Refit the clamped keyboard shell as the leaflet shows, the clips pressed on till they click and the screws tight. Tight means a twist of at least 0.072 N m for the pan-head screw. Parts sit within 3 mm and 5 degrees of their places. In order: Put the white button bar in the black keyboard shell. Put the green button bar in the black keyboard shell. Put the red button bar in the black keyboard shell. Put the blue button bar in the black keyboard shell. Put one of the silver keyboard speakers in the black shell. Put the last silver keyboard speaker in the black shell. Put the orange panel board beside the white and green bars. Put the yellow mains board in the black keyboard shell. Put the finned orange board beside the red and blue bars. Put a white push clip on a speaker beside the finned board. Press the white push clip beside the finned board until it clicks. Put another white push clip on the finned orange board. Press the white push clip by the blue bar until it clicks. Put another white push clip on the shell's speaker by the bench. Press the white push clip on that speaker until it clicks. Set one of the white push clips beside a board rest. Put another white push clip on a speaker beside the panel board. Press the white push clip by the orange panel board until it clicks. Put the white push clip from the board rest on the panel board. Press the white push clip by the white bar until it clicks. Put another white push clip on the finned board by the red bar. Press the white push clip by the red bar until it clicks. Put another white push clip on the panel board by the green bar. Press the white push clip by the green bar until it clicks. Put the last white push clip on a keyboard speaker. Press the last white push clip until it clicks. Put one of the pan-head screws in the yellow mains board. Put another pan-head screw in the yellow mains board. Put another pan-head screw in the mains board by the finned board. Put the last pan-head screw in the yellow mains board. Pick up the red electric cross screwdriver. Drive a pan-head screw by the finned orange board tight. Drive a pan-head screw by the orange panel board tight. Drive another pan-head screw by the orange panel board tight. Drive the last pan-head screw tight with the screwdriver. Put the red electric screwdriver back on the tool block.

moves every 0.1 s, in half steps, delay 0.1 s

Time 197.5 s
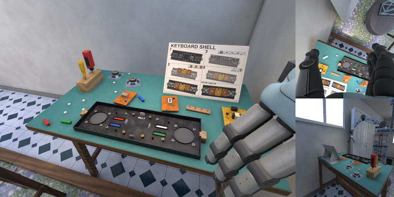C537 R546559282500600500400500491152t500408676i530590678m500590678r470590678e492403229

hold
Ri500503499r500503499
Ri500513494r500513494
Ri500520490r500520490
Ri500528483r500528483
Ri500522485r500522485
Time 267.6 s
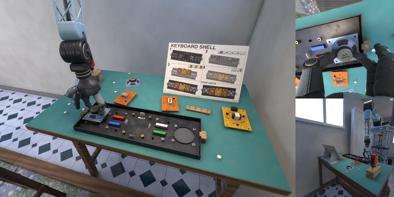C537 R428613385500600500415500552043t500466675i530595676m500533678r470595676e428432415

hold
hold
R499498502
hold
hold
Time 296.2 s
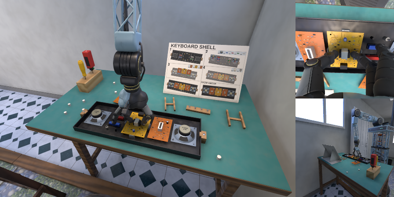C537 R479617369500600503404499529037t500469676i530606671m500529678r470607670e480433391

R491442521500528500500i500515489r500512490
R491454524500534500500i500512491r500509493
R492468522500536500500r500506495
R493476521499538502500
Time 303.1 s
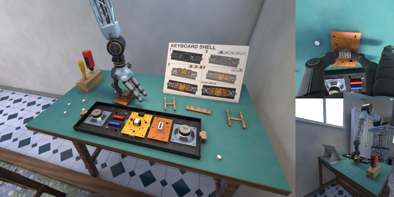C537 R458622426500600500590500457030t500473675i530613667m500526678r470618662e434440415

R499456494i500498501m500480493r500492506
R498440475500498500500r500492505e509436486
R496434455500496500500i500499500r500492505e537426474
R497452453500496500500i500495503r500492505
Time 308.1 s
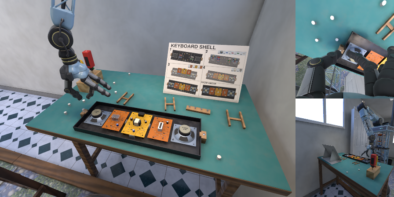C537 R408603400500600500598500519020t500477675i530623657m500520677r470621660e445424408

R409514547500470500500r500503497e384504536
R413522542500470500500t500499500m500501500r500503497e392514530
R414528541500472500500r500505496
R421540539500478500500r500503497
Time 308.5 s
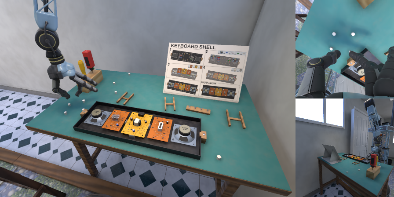C537 R388608410500600500592500540024t500475676i530625657m500523678r470620661e418427416

R431554533500484500500
R457554521502490501500r500505496
R482546509502496501500r500503497
R497528503
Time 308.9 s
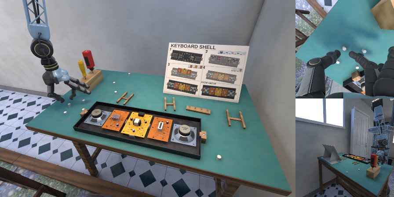C537 R378619414500600500588500548025t500475676i530625657m500523678r470621660e404437418

R500510500r500505496
Rr500503497
hold
Rr500505496
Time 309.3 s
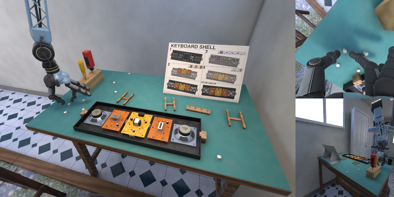C537 R378620414500600500588500548025t500475676i530625657m500523678r470620661e405438419

R500508500r500503497
R500518500
R501522498r500505496
R501520498t500501500m500499500r500505495
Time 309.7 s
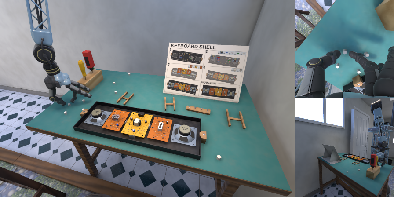C537 R378623414500600500588500548025t500475676i530625657m500523678r470619662e405442419

R500514500t500505500m500495500
hold
Rt500505500m500495500
Rt500505500m500495500
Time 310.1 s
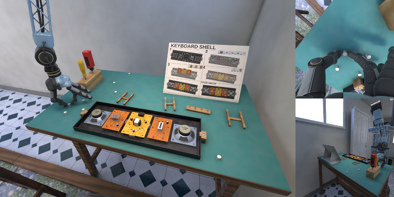C537 R378625414500600500588500548016t500479676i530625657m500518678r470619662e406444419

Rt500505500m500495500
Rt500505500m500495500
Rt500502499i500499501m500497499
Ri500496504m500496498r500503497
Ri500495505m500497498r500502498
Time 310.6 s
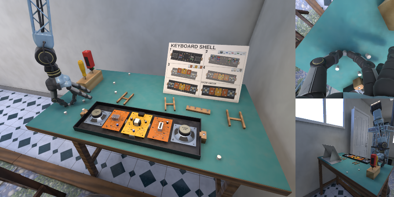C537 R378625414500600500588500548010t500482676i530624658m500516679r470619662e406444419

Ri500493505r500502499
Ri500497502r500502498
R501484498i500498501
R503462497i500498502r500499500
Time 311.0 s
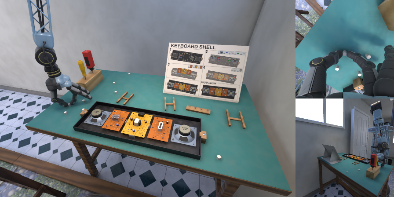C537 R378624414500600500588500548011t500482676i530618662m500516678r470619662e406442419

R516444490500496500500r500497503
R535436474498492499500
R557440459498486499500
R572450448500478500500r500501499
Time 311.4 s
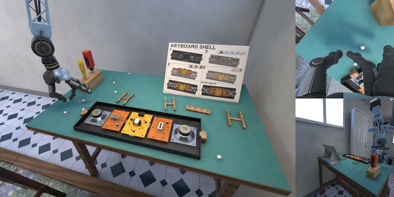C537 R385611409501600500585499553011t500482676i530616664m500516678r470617664e412430417

R583464441499474502500
R585476438499472502500e596484478
R584484437498472499500e594492477
R585488435498472499500e589496475
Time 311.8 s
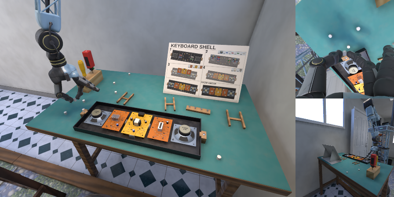C537 R403605396500600501572499570011t500482676i530616665m500516678r470616665e434425412

R586494437500472500500e580496475
R586498437500472500500e580504473
R584508437497472500500e581514471
R584518437497474500500e580524470
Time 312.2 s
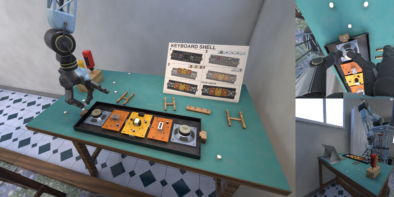C537 R422605383500600500555500584011t500482676i530616665m500516678r470616665e453426406

R574536445498480499500
R560550456501486498500
R536554473500492500500
R515546489
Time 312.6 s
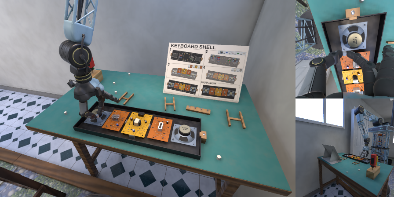C537 R435614373499600500545500590011t500482676i530616665m500516678r470616665e467437401

R503528497
R500510500
hold
hold
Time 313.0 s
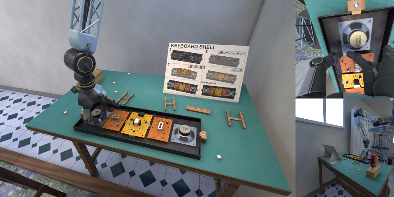C537 R435618373500600500545500590011t500482676i530616665m500516678r470616665e467441402

R500508500
R498514499m500498499
R498516499t500501500m500499500r500501499
R500512500t500499500m500501500r500501500
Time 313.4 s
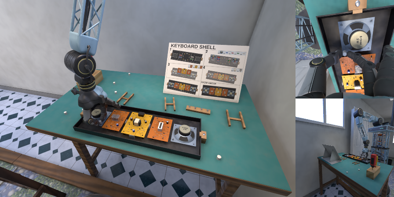C537 R435620373500600500545500589011t500482676i530616665m500516678r470615665e467444402

R500508500r500501500
R500504500t500498500m500501500
Rm500501500
Rt500498500m500502500
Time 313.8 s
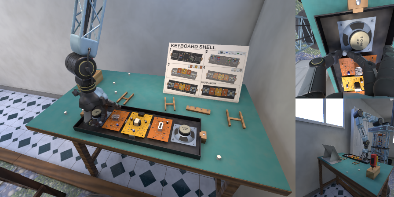C537 R435622373500600500545500589014t500480676i530616665m500517678r470615665e467445402

Ri500503497r500504497
Ri500506495r500507494
R500492500i500507494m500501500r500506495
R500486500i500506495r500505496
R503484505r500505496
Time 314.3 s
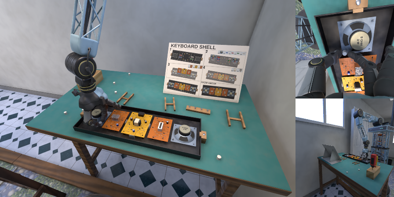C537 R435620373500600500545500589017t500479676i530621660m500519678r470618663e467443402

R508486512i500502498r500505496
R512490520r500504496
R512496523i500501499
R510500519
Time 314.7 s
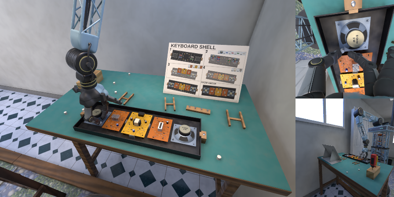C537 R437618376500600500545500589017t500479676i530624657m500519678r470623658e466440402

R505506512
R502514504
R498520499501500498500
R498526499
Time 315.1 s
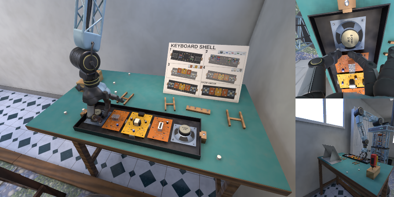C537 R437619377499600499545501589016t500480675i530624657m500519678r470625657e465440403

R500528500
Rt500495503
R503526505
Rt500492505
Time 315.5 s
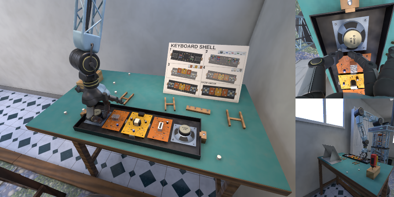C537 R437620376499600499545502590012t500483673i530624657m500519678r470625657e465441403

Rt500491506
R502522507t500490506
R504504508t500489506
R501482508t500487506m500502500
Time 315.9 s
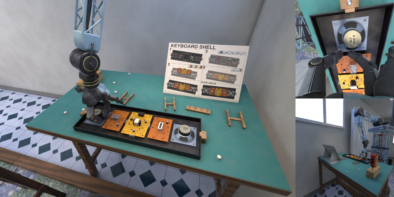C537 R437619377499600499545502590014t500481674i530624657m500519678r470625657e465440403

R484456510504498498500t500486504m500504500
R464436515503494500500t500496500
R435442522500488500500t500502498
R413456529498482499500t500505497
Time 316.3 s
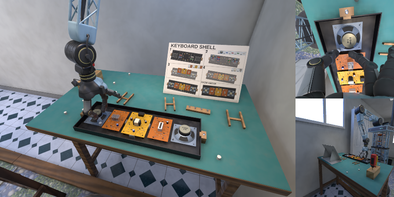C537 R432609380500600500542500591029t500470679i530624657m500522678r470625657e456429405

R401474535500478500500t500504498
R397486534500476500500e380484535
R397498534500476500500e375496532
R395506535500476500500e369502526
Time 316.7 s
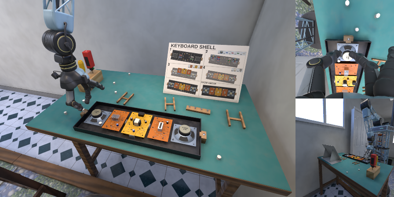C537 R411604387500600500526500597026t500474676i530624657m500523678r470625657e429424413

R397518534500476500500e370510522
R399528534500476500500e377518517
R413542529500480500500
R430554522500486500500
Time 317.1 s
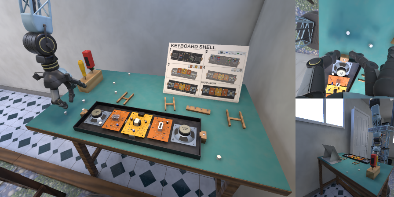C537 R388609394500600500508500600025t500474676i530624657m500523678r470625657e402428417

R457556514502492501500
R482546506502496501500
R497526500
R500508500
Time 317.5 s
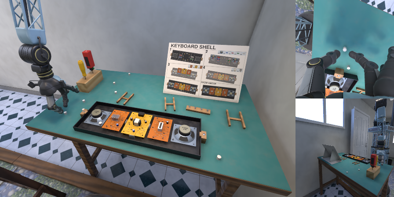C537 R380620397500600500503500600025t500474676i530624657m500523678r470625657e395438418

hold
hold
R503510500
R501520498
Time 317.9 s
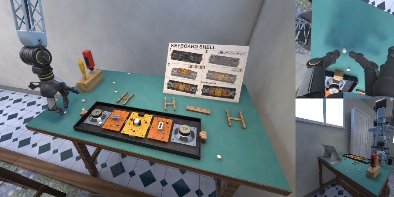C537 R380620397500600500503500600025t500474676i530624657m500523678r470625657e395439419

R500522500
R500518500t500503500m500498500
R501512498t500506500m500494500
R500506500
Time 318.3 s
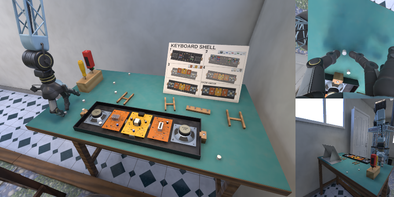C537 R380625397500600500503500600023t500475676i530624657m500522678r470625657e396443419

Rt500506500m500494500
R500500500t500506500m500494500
Rt500506500m500494500
Rt500502499m500498499
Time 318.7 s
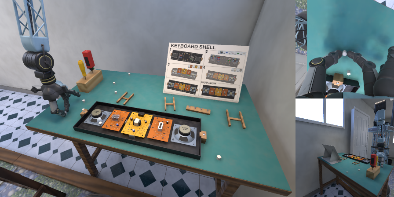C537 R380625397500600500503500600011t500481676i530624657m500516679r470625657e396443419

Rt500502499i500497503m500496498r500497503
Ri500495504r500495505
Rt500502499i500494505r500493506
Ri500494504m500497499r500496503
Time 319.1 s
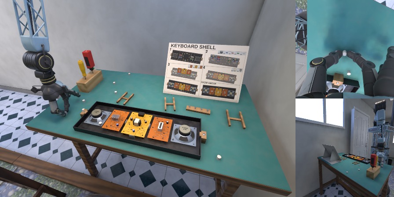C537 R380625397500600500503500600010t500481676i530621660m500515678r470622660e396443419

R500498500
R500480500i500497502r500498501
R505458497
R523442488
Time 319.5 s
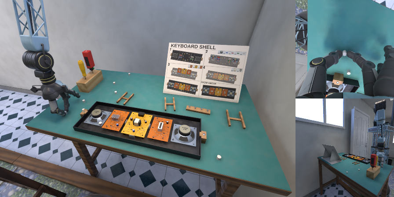C537 R380622397500600500503500600010t500481676i530616663m500515678r470617663e396439419

R543436479
R567440470
R582452461
R591464456
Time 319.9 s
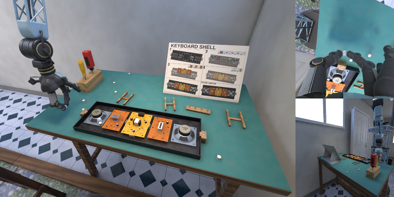C537 R391609392500600501503499600010t500481676i530616664m500515678r470616664e410427416

R594472456
R595480454
R594484453
R596490453e604496472
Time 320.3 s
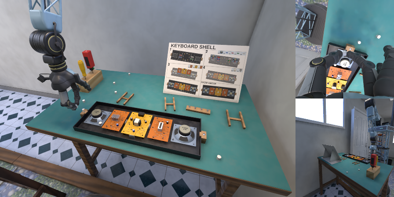C537 R412603382500600501503499600010t500481676i530616664m500515678r470616664e433424412

R596496453e602502468
R595506454e603512463
R593520457e597524464
R580536463e582542470
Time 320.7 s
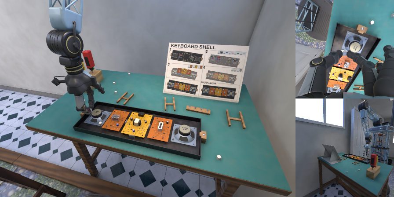C537 R432604372500600501503499600010t500481676i530616664m500515678r470616664e456426404

R563548471e569550477
R537550484e540554489
R514544493e514546502
R501526498e501526506
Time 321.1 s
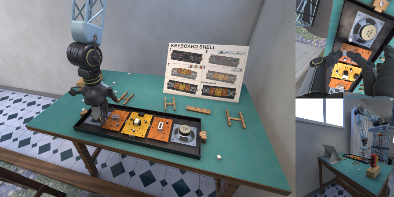C537 R444614367499600500503500600010t500481676i530616664m500515678r470616664e467437401

Re493510505
Re496502502
hold
hold
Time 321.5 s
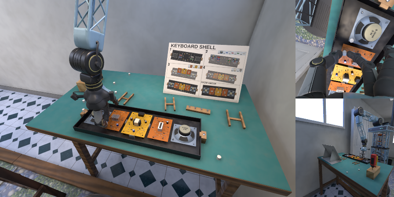C537 R444616367500600500503500600010t500481676i530616664m500515678r470616664e466438402

R500506500
R498514499m500498499r500499501
R498516499t500501500m500499500r500500501
R499514502t500499500m500501500r500500499
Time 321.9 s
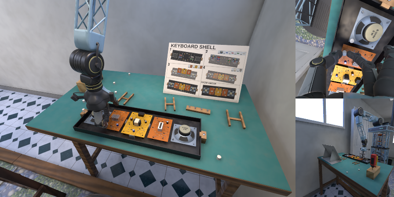C537 R444618367500600500503500600011t500481676i530616664m500516678r470616664e466441402

R500508500
R500504500t500499500m500501500r500502498
Rt500498500m500501500r500503497
Rt500497500m500503500
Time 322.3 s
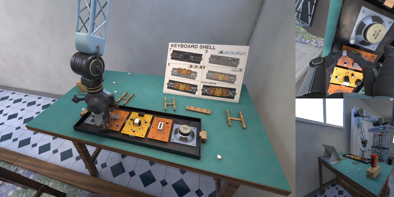C537 R444619367500600500503500600013t500480676i530616664m500517679r470613666e466442402

Rr500503497
Rt500499500i500504497r500506495
R500492500i500506496r500507494
R500486500i500506495r500508494
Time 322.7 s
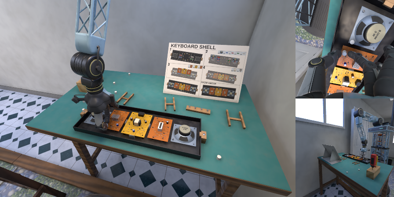C537 R444619367500600500503500600018t500478676i530617662m500519679r470612667e466441402

R501484506i500505496
R501486511r500506495
R502490523i500503498r500505496
R501494527r500505496
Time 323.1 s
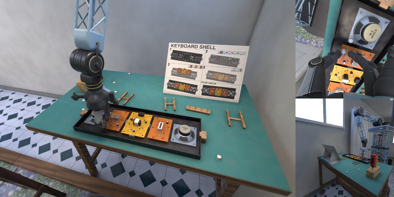C537 R444616369500600500503500600018t500478676i530624658m500520679r470618663e465437402

R501500521
R500506513r500505496
R499514504
R500520500
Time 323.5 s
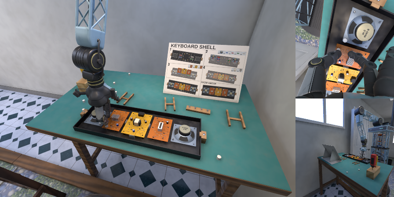C537 R444616373500600500503500600018t500478676i530625657m500520679r470624658e463437403

R501526498501500498500
R500528500r500502498
R500528503
Rt500496503
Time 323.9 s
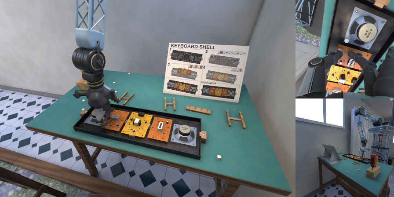C537 R444617371500600498503502600014t500482673i530625657m500520679r470623659e461438404

Rt500494504r500503497
Rt500493504
R502522507t500492505
R501508508t500492505
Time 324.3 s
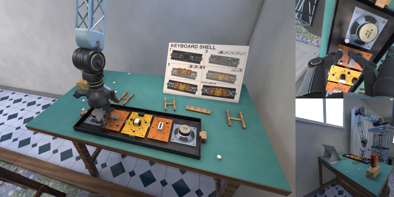C537 R444617371500600498503502600014t500482673i530625657m500520679r470622659e461438404

R500488510t500489505m500502499
R493466512t500489504m500503500
R480446517503502500500t500495501m500503500e485444496
R456444531503508500500t500501498
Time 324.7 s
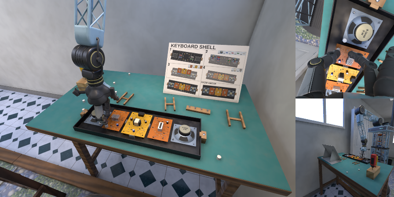C537 R443612374500600500503500600026t500472678i530625657m500521678r470622659e460430404

R439454545500512500500t500503498
R427474554500514500500t500503498
R420490556500514500500
R420504556500514500500
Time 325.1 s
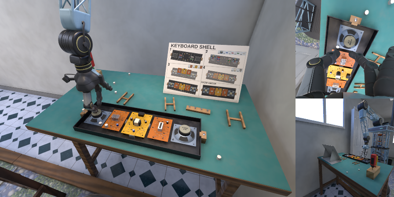C537 R429604384501600500512500599025t500474676i530625657m500523678r470622659e443422408

R420512556500514500500
R424524554500516500500
R428534552500514500500
R440546544502510501500
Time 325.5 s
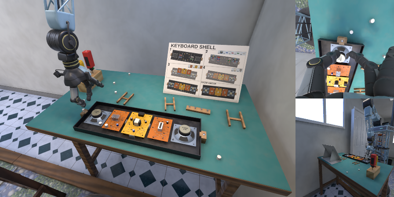C537 R412608395501600500524500597024t500475676i530625657m500523678r470622659e424426414

R452554533502508501500
R473552520
R491540508
R498522499
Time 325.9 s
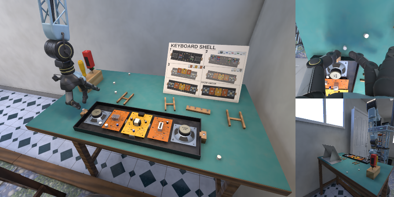C537 R403618402501600500528500596024t500475676i530625657m500523678r470622659e418436418

hold
hold
R500500500
R502502501
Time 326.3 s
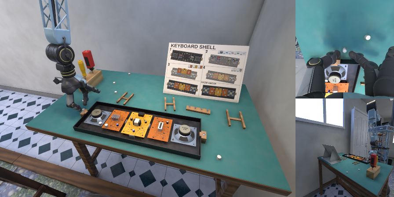C537 R403620402500600500528500596024t500475676i530625657m500523678r470622659e418437418

R500512500
R501520498
R501522498
R500518500t500502500m500498500r500502498
